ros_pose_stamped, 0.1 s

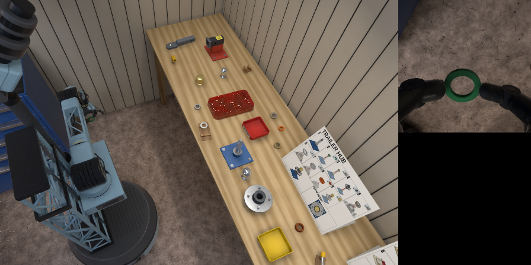R 114 816 340, 0 -1 -100, 87 49 0, 41, tips 0 -36 158, 30 95 176, 0 28 160, -30 95 176. Base. Camera 250 -709 2212, 26 46 -85, 89 -45 3
pose: {position: {x: 0.1139, y: 0.8157, z: 0.3400}, orientation: {x: 0.504, y: 0.864, z: -0.002, w: 0.003}}
gripper: {position: 0.0410}
thumb: {thumb_x: 0.0000, thumb_y: -0.0359, thumb_z: 0.1581}
index: {index_x: 0.0303, index_y: 0.0953, index_z: 0.1758}
middle: {middle_x: 0.0000, middle_y: 0.0283, middle_z: 0.1600}
ring: {ring_x: -0.0303, ring_y: 0.0955, ring_z: 0.1757}
base: {forward: 0.0000, left: 0.0000, turn_left: 0.000}

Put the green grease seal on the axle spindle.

pose: {position: {x: 0.1132, y: 0.8147, z: 0.3455}, orientation: {x: 0.504, y: 0.864, z: -0.002, w: 0.003}}
gripper: {position: 0.0261}
thumb: {thumb_x: 0.0000, thumb_y: -0.0310, thumb_z: 0.1561}
index: {index_x: 0.0303, index_y: 0.0959, index_z: 0.1751}
middle: {middle_x: 0.0000, middle_y: 0.0215, middle_z: 0.1569}
ring: {ring_x: -0.0303, ring_y: 0.0953, ring_z: 0.1758}
